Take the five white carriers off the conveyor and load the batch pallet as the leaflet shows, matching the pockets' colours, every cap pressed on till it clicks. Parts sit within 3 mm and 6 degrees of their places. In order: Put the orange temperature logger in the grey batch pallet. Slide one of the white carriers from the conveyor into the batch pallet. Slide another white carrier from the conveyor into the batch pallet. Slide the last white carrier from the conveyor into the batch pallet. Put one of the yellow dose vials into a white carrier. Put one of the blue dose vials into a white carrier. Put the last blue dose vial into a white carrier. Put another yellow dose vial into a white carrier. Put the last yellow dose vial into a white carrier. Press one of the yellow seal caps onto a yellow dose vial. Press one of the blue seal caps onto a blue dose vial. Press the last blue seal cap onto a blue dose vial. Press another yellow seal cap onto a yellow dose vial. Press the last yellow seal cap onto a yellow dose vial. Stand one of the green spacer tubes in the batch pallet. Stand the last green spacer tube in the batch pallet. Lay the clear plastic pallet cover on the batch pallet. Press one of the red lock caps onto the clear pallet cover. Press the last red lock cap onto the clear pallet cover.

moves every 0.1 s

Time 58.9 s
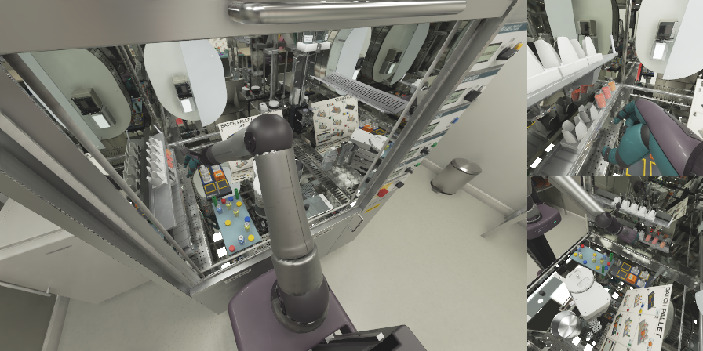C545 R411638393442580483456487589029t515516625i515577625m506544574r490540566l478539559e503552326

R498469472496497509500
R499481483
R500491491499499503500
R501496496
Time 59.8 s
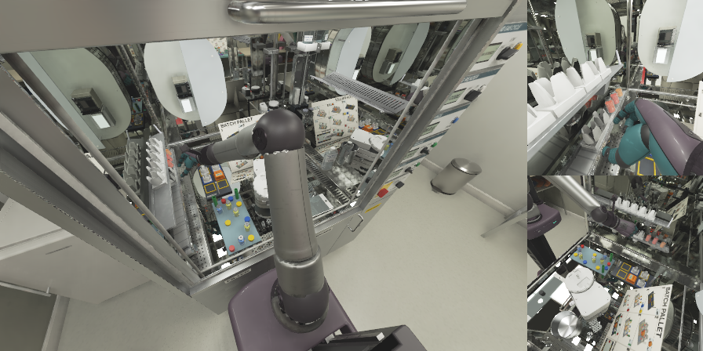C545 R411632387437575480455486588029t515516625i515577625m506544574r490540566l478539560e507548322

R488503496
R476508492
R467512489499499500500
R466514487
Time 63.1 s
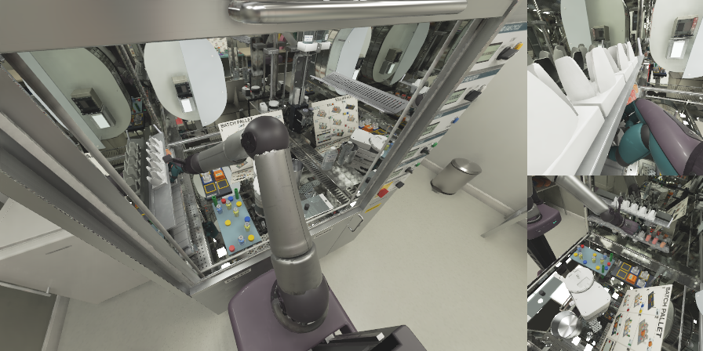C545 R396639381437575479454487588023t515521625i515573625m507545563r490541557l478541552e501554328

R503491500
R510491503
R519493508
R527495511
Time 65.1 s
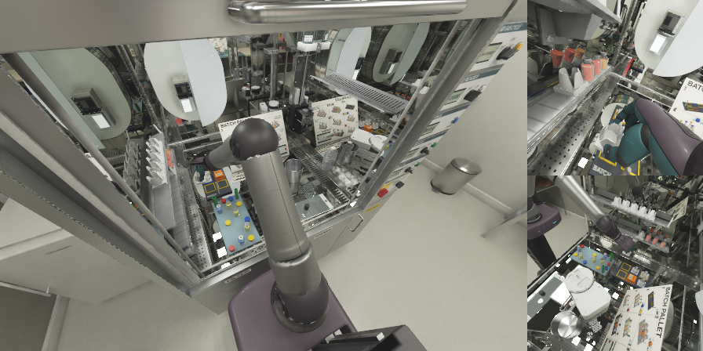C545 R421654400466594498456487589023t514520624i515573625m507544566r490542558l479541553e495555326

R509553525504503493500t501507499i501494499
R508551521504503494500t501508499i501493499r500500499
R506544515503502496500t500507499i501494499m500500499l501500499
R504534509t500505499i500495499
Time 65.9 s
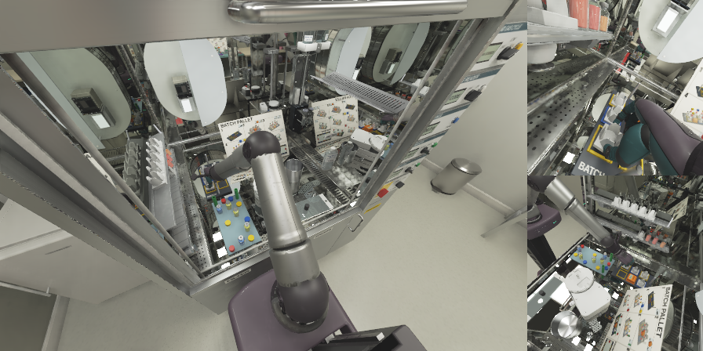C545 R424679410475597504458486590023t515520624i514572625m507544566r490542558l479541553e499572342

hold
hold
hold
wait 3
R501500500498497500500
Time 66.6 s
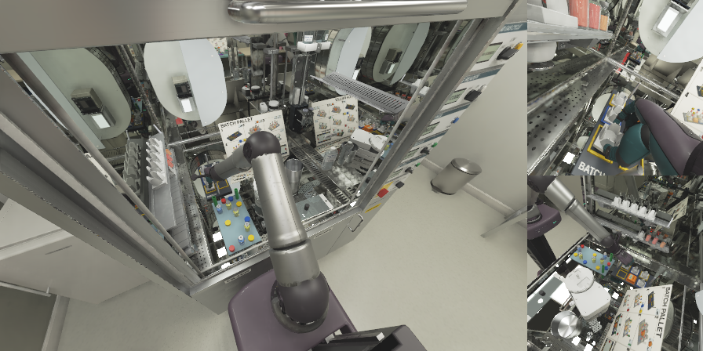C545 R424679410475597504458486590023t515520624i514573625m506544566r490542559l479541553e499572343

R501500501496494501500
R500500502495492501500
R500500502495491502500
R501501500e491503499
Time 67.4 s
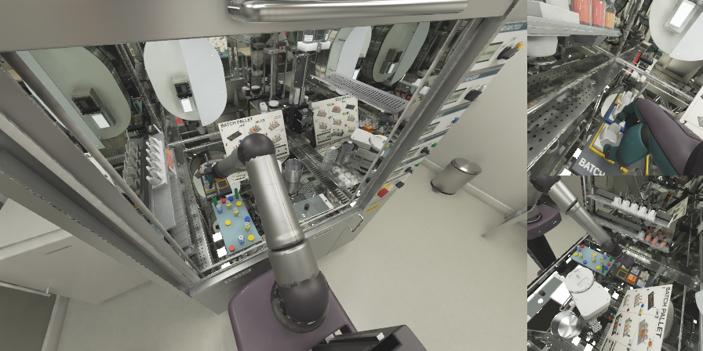C545 R424681410474596495449491586023t515520624i514573625m506544566r490542559l479541553e495573342

R501506500
R501504500
R501503499
hold
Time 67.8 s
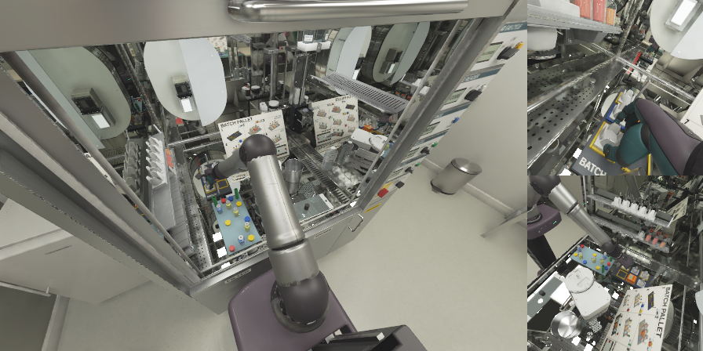C545 R424683410474596495449491586023t515520624i514573625m506544566r490542559l479541553e496575343

hold
hold
Rt500504500i501496500l500500501
Rt500501500i500499500l500500501
R501498500t500499500i500501500l500500499
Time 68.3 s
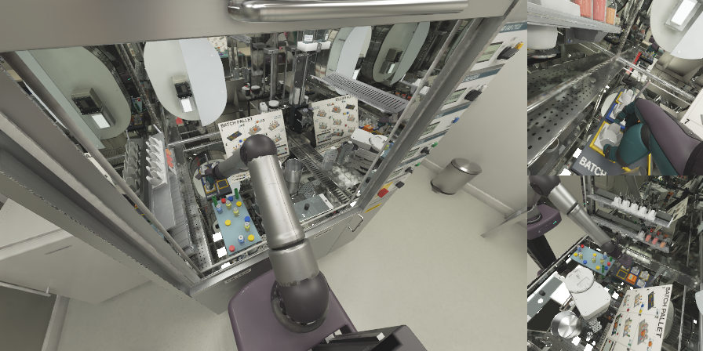C545 R424683410474596495449491586024t514520625i515573625m506544566r490542559l478541554e497575344

R501497500t500497500i500503500l500500499
R501492499
R500485498500500501500
R497472496499500503500t500499500m500500503r500500502l501499502
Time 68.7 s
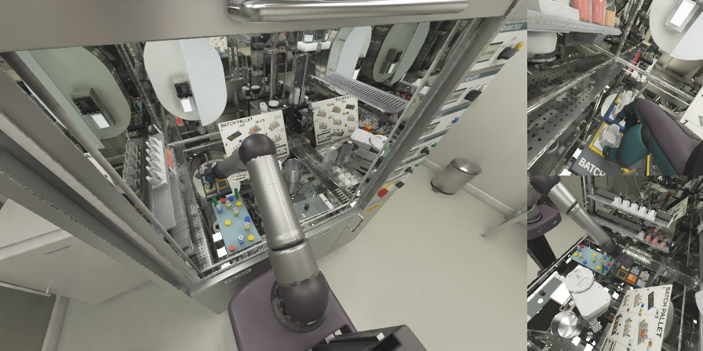C545 R424682410474596495449491586027t514518625i515576625m506544566r490542559l478541553e496574343

R493460494497500506500i500501500m500499505r500499505l501499504
R488449491496500509500m500500505l500500503
R484443488494500512500m500500504r500498503l500500503e500472479
R481440486494501514500m500500503r500500502e504473480
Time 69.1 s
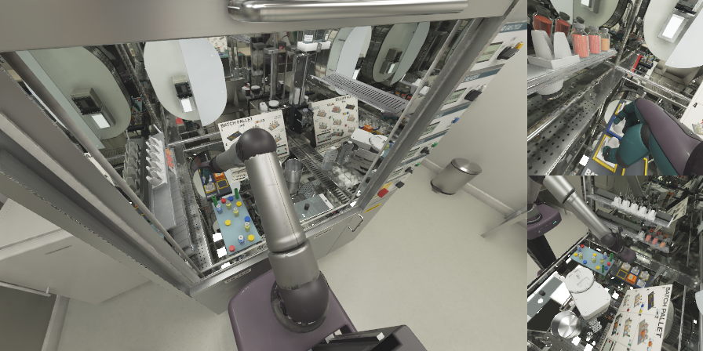C545 R420668408466594492450489586028t514517624i515576625m506544572r490541564l478540557e496566337

R479439485493501516500r500500502l500500502e506476482
R477439484493500517500
R478440484493500517500l500500501
R479442485493500516500
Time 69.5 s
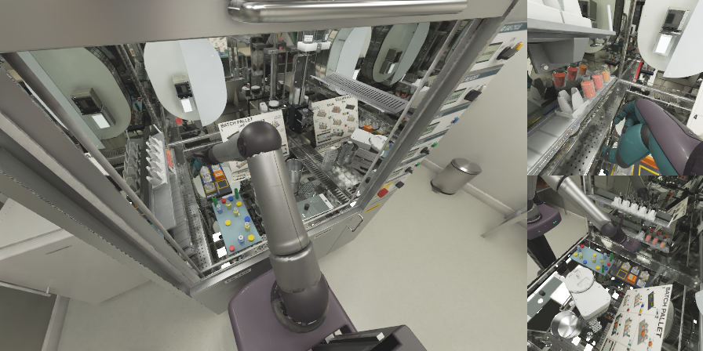C545 R412648403450585485453487587028t514517624i515577625m506543574r490541566l478540559e498558332

R481447486493500514500
R485457489495500511500l501499501
R489469492496500509500
R494482495
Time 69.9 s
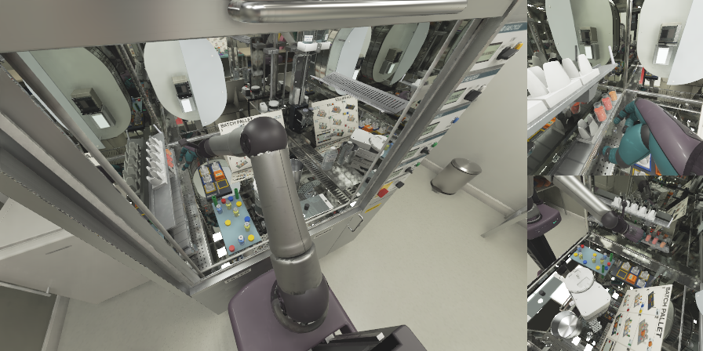C545 R407635400440578481454487588028t514517624i515577625m506543574r490541566l479539559e500554328

hold
hold
hold
hold
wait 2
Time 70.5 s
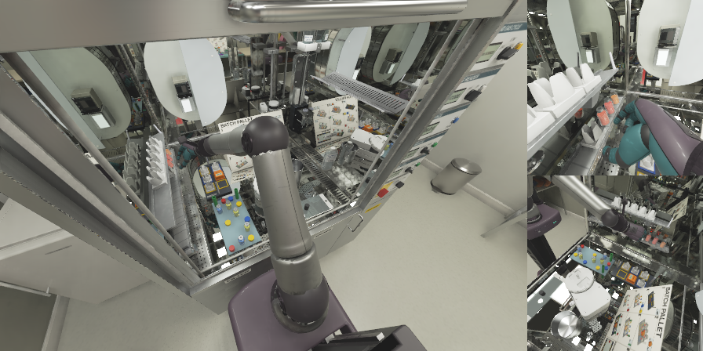C545 R405632399437575480455486588028t514517624i515577625m506543574r490540566l479539560e501554328

R495501498
R488503496
R475508492
R465512489
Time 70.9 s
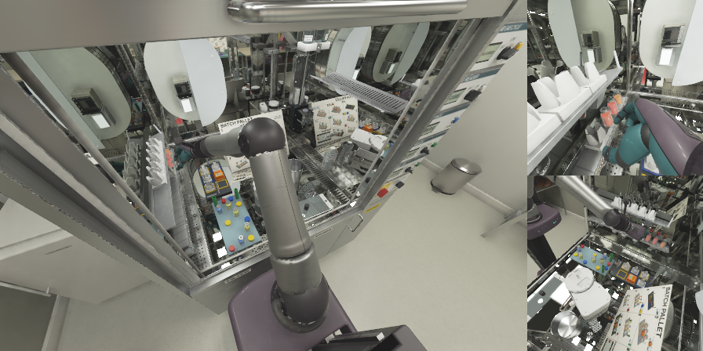C545 R402633398437575479455486588028t514517624i515577625m506543574r490540566l479539560e499555328

R465514488
R470514489
R480512491
R488509493
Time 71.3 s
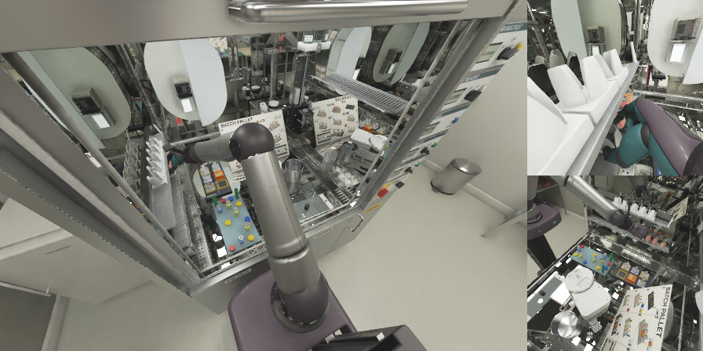C545 R391638395437575479455486588028t514517624i515577625m506543574r490540566l479539560e494559330

R494506495
hold
hold
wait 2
R502499499t501505500i501495500
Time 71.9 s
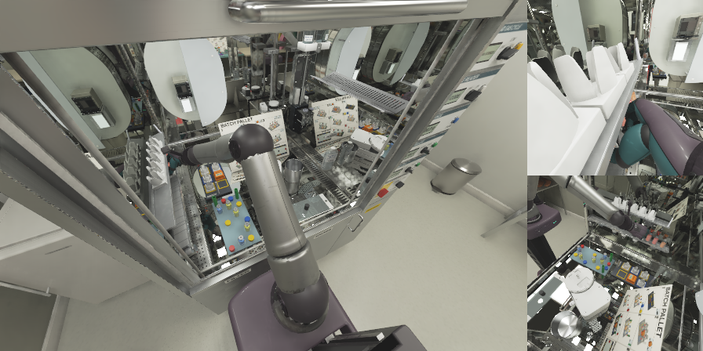C545 R390639394437575480455486588028t514517624i515577625m506543574r490540566l479539560e493560331

R502499498
Rt500505500i500495500
Rt500501500i500499500
Rt500505499i500495499m500500499r500500499l500500499
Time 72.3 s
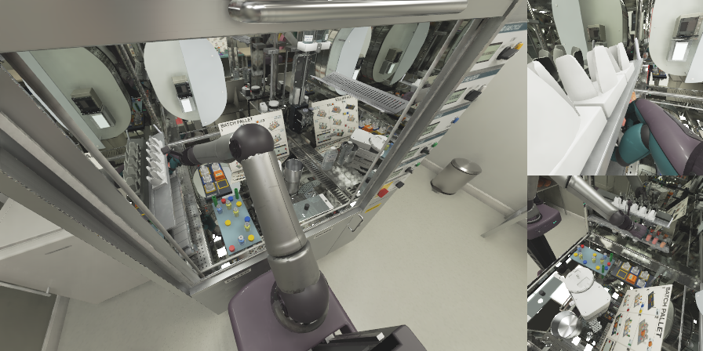C545 R390639394437575480455486588024t515520625i515574625m507543574r490540566l479539560e494560331

Rt501510498i501490498m500500497r500500497l500500497
Rt501511498i501489498
Rt501512498i501488498m500500497r500500497l501500497
Rm500500497r500500497l501501498
R501495499m500500497l501501498
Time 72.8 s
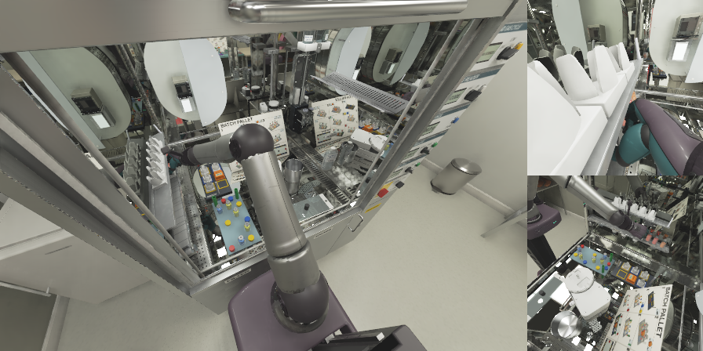C545 R390639393437575480455486588022t515521624i515573625m507544570r490540562l479539556e494560331

R501492499m500500497r500500497l500500498
R506490502m500500497l500500498
R515492505m500500497r500501497l500500498
R523494509e509495500
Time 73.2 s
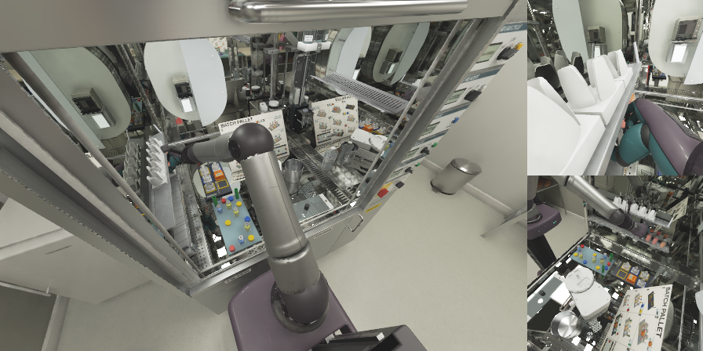C545 R390637394437575480455486588022t515521624i515573625m507544566r490540559l479540554e494559330

R529496512i502489498m500501497r500501498l500501498e511495501
R528499512501501497500
R525503510503501494500r499501498
R522508509505501491500
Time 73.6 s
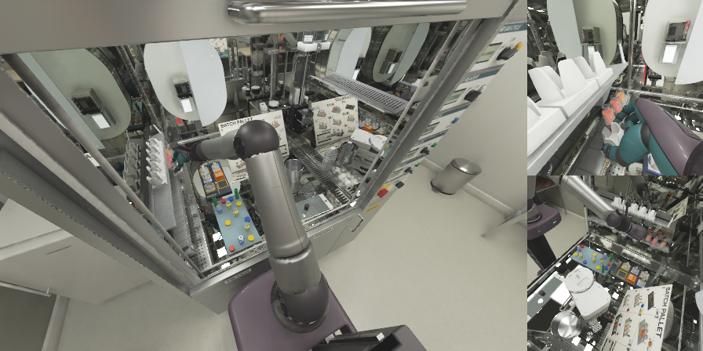C545 R399637398439577481455486588023t515521624i515573625m507545563r490541557l478541551e496557329

R520510508506501489500
R520512508506501489500
R520511508506502488500
R523506509507502487500
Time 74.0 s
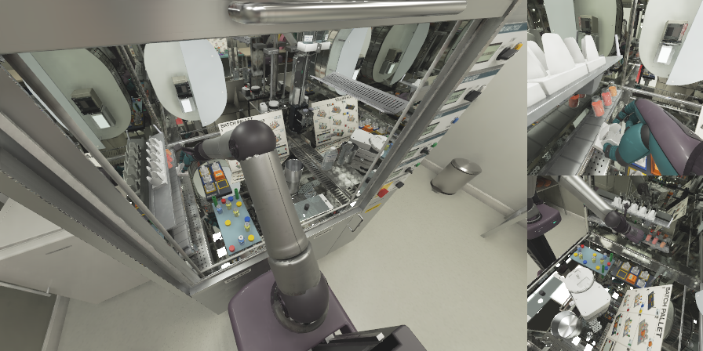C545 R405641401448584486455486588022t516522624i516572625m507545563r490542556l478541551e494555326

R526500510507503486500
R525501510506502488500t500509498i501491498r500501500l500501500
R523507510504502492500t499505499i500495499
R527520512503502494500t500504499i500496499m500500501r500501501l500500501
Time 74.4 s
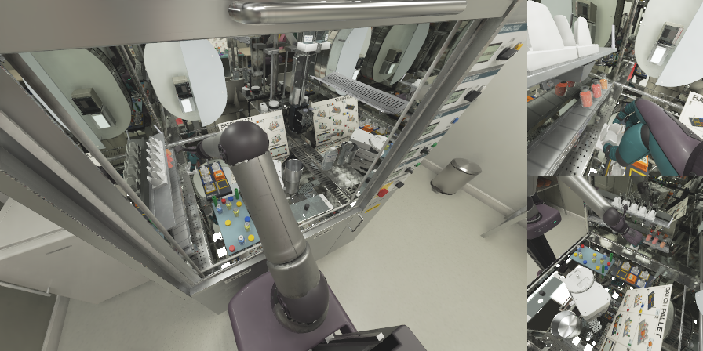C545 R413642404459591493455486588022t515521624i516572625m507545563r490543556l478542551e490553322

R534533515503502494500i500496500m500500502r500500502
R541542518504503493500m500500503r500499502l501499502
R545547520504503492500
R547550520504503492500
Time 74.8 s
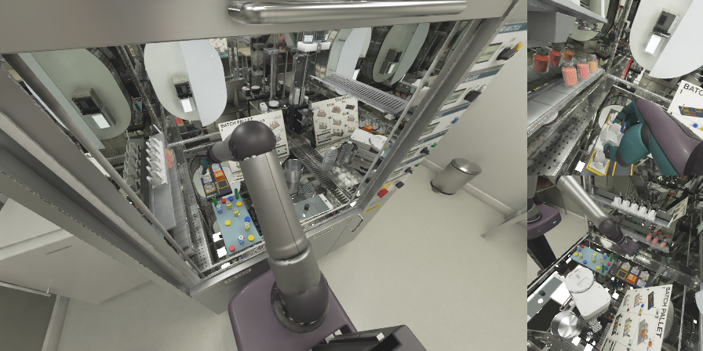C545 R423652409465594497456486589023t514521624i515573625m507545565r490542558l478541553e495557329

R545551520504503492500
R540551518504503493500
R533549514503502495500
R523541509502501497500
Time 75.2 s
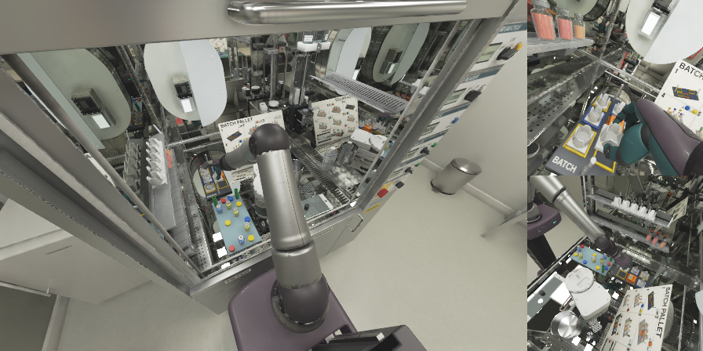C545 R437671416474596502458487590023t515521624i515573626m507545566r490542559l478541553e505566340

R514531505
R507519502
R503509500501500500500
hold
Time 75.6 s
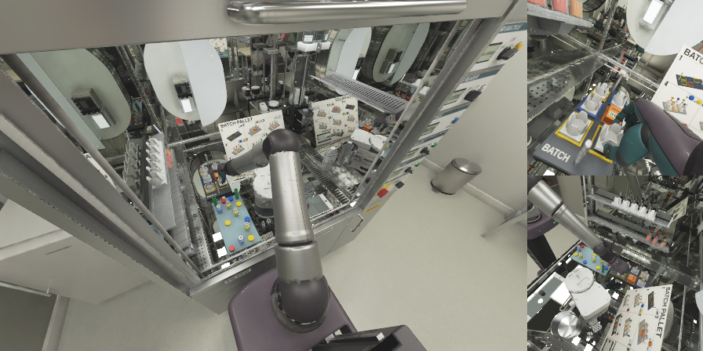C545 R440679417475597503458486590023t515521624i515573626m507545566r490542559l478541553e512572346

hold
hold
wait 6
R500500499
hold
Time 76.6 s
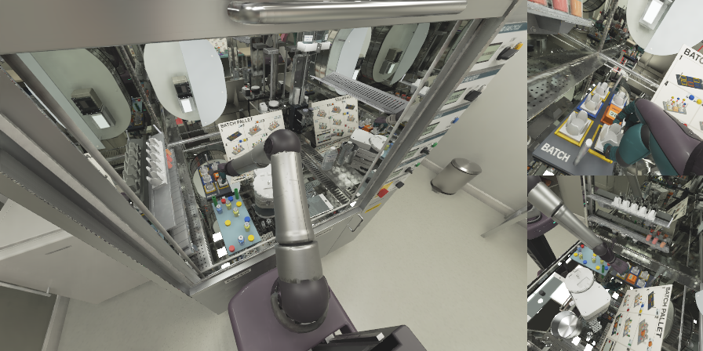C545 R441679418475597504458486590023t515521624i515573626m507545566r490542559l478541553e513573346

hold
hold
hold
R498501498499501498500
R496501499499503496500
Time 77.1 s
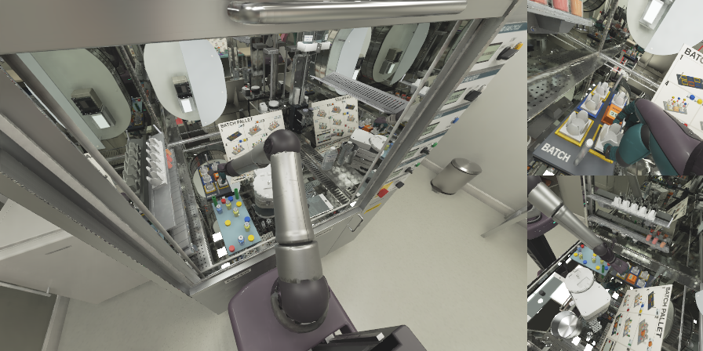C545 R440680417475597503458486590023t515521624i515573626m507545566r490542559l478541553e512573346

R495502499
R497503499t501505500m500499501r500500501
R500505499
R501506499l500500501
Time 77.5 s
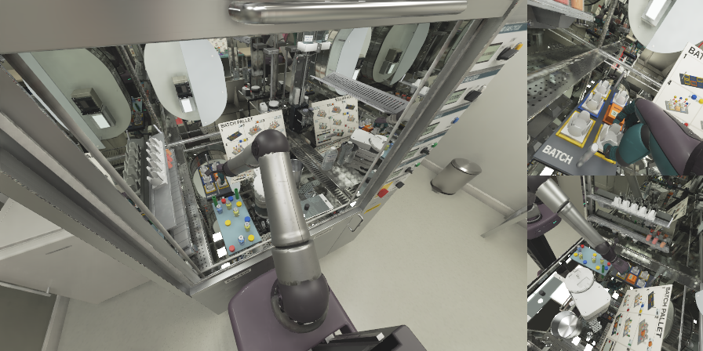C545 R439681417478598503460488591022t515521625i515573626m507544567r490542559l479541553e505572344

R501507499t501505499
R501507499
R501505499
R500504499
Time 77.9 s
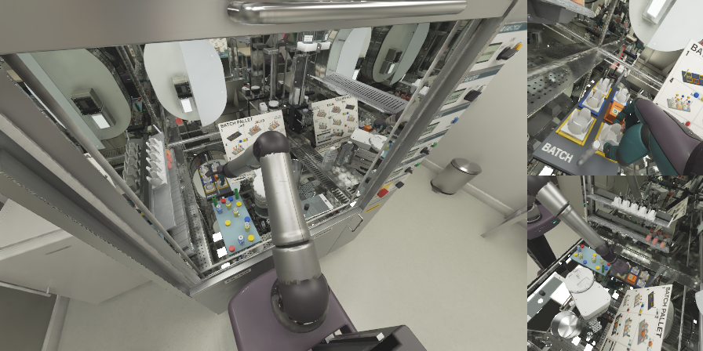C545 R439683417479598503460488591021t515522624i515573626m507544567r490542560l478541554e505573345

hold
Rt501505499i501493498m500501499r500500499l501500499
Rt501506499i501492498m500501498r500500498
Rt501508499i501491498r500501498l500501498
Rt501509499m500500498r500501498
Rt501510498i501490498m500500498r500501498l500501498
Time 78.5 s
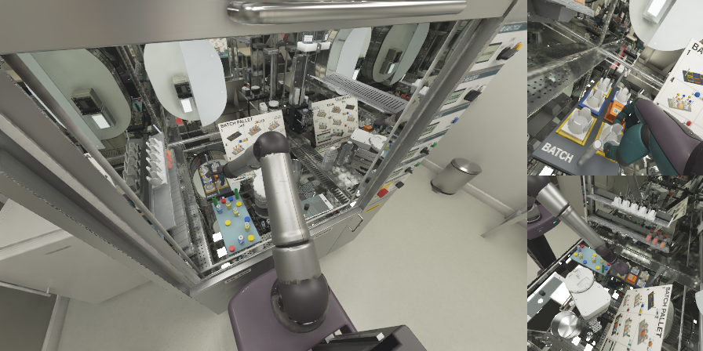C545 R439683418479598503460488591021t515523624i515572625m507545564r490543557l478542552e505574346

hold
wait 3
R501497499
R501493499
R501489499
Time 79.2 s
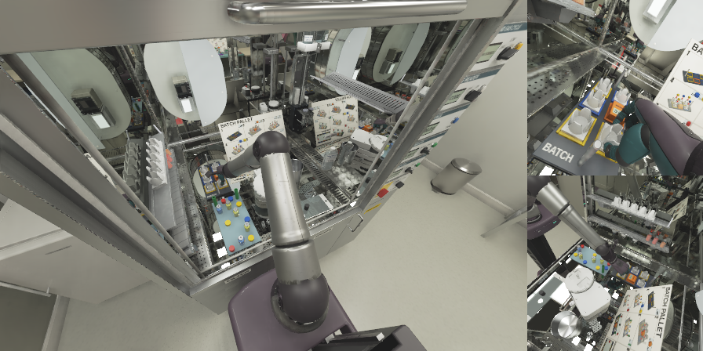C545 R439683417479598503460488591020t515523624i515572625m507545563r490543556l478542551e505573345

R501487499
R501490499
hold
hold
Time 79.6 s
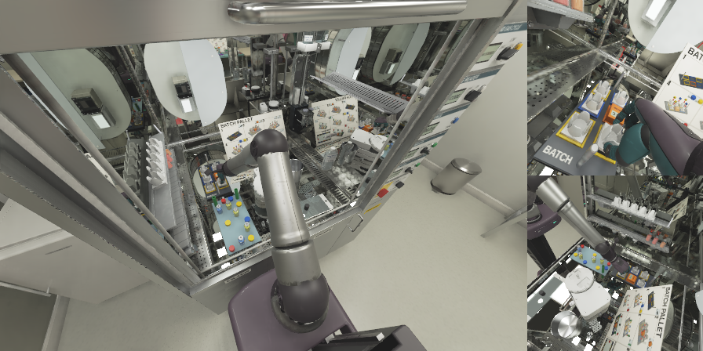C545 R439680417479598503460488591020t515523624i515572625m507545563r490543556l478542551e504571343

R501498500
hold
hold
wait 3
R500501498501500497500
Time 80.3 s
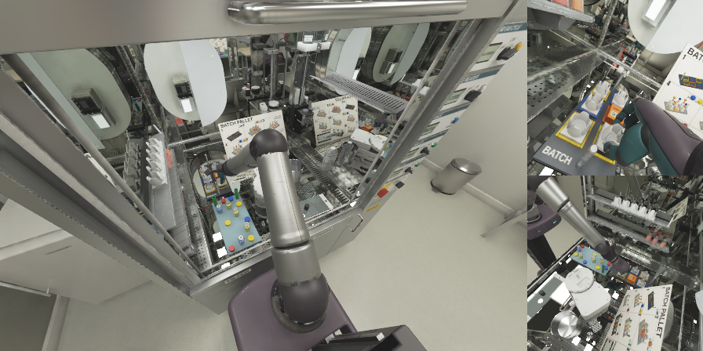C545 R439680417479598503460488591020t515523624i515572625m507545563r490543556l478542551e503571343

R499501497502500493500
R497501497504500490500
R497500497504500489500
R498501499503500491500
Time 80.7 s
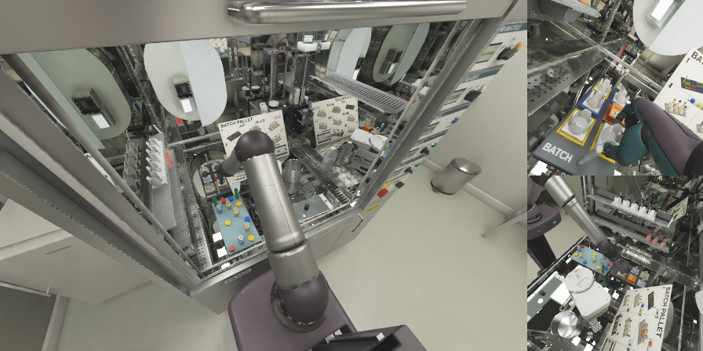C545 R439681417487599506459489591020t515523624i515572625m507545563r490543556l478542551e492569338

R500502499
R501504500
R502506499501500499500
R501507499
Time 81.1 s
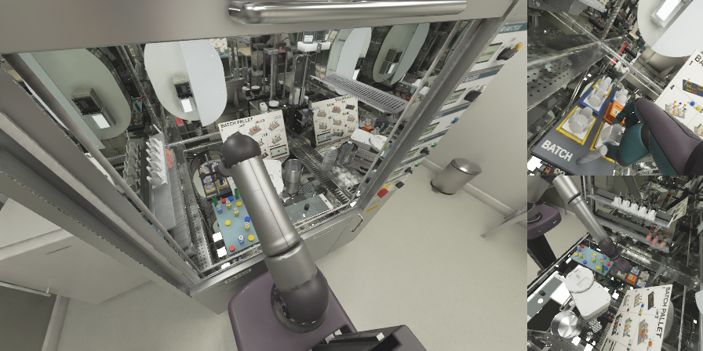C545 R439682417492599507458490590020t515523624i515572625m507545563r490543556l478542551e486570335

R501506499t499509498
R501505499
hold
hold
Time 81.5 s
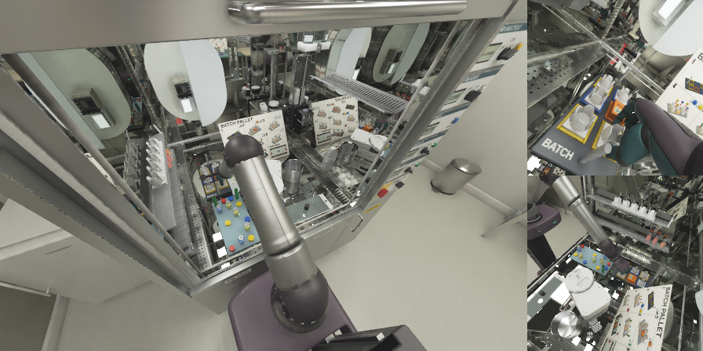C545 R439684417492599508458490590020t514523624i515572625m507545563r490543556l478542551e487571337

R501500499
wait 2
Rt501505499i501495499
Rt500499500i500499500
R501498499t500498500i500502500
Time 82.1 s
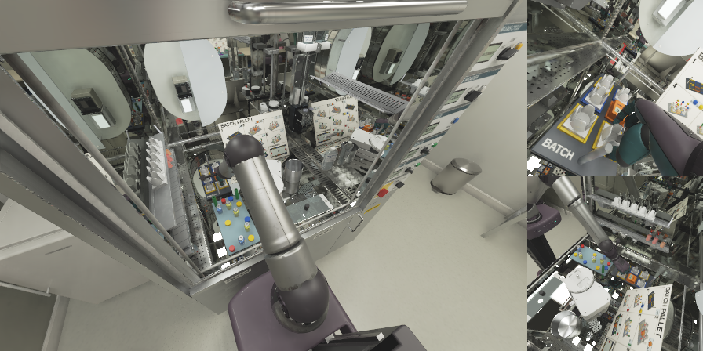C545 R438684417492599508458489590022t514522624i515572625m507545563r490543556l478542551e487571337

R501497499t500496500i500504500
R501492499
R502484498t500497500i500502500m500500501r500500501l500500501
R505471493501498499500m500499505r500499502l501498503
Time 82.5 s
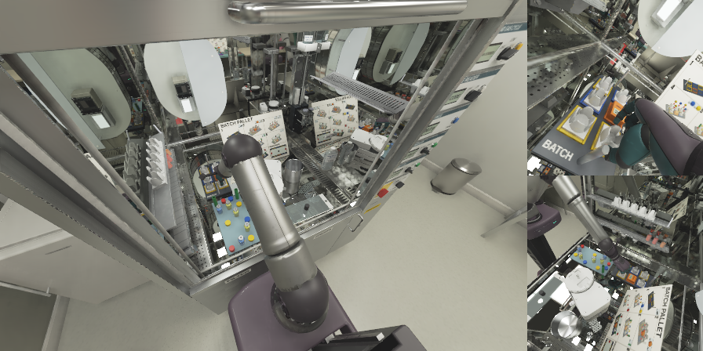C545 R439681417492599508458489590027t514518624i515576625m507545564r490543557l478542551e486570336

R510461485502496496500i500501500m500500506r500498506l501497504e492471469
R517461470504492493500t501499500m500500506r500499504l501498505e508462470
R523469457505488489500m500500506
R528482447507486487500r500500502l500499503
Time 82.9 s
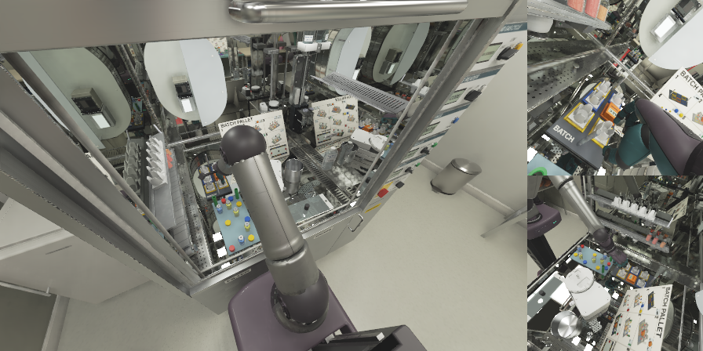C545 R443671410497599511451489587028t515517624i515577625m507544571r490541561l479539556e489559327

R531493443508484485500l500500502
R531499441508483485500m500500501r500500502l500500502
R531502440508483485500r500500502
R530503440508483485500r500500502l500500501
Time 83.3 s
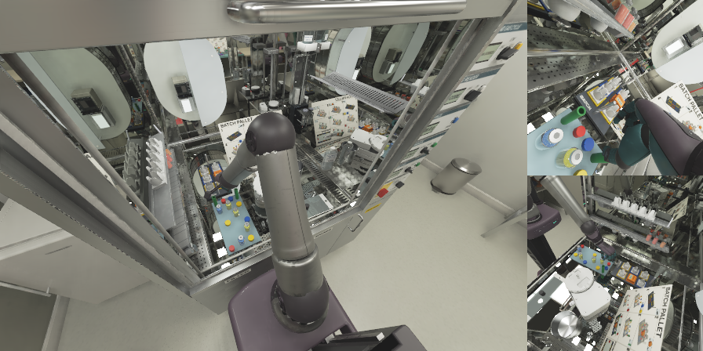C545 R454670390512597522434492575028t515517624i515577625m507544574r490541564l478539559e503550324

R531504440508483485500
R530504443507484486500r500499501
R528504447506485487500r500499501
R522505459505488489500
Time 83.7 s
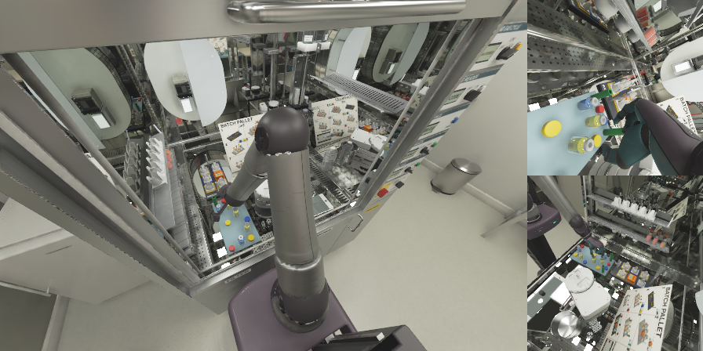C545 R463671373522592532421497562028t515517624i515577625m507544574r490540566l478539559e508545319

R516505471504492492500
R509504483
R505502492
hold
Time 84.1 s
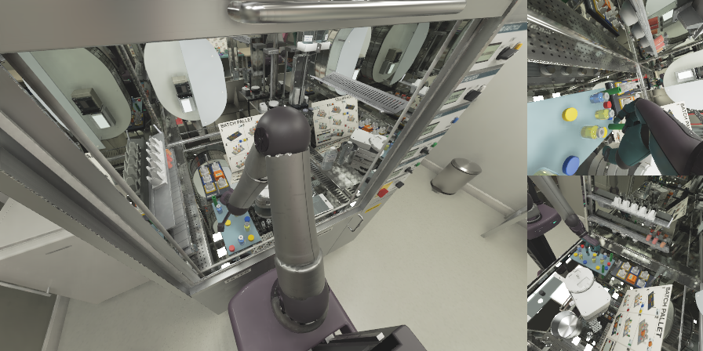C545 R466672368525590536418500557028t515517624i515577625m507544574r490540566l478539559e508544317

hold
hold
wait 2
R500507500t500504500i500496500
R499513501e500511517
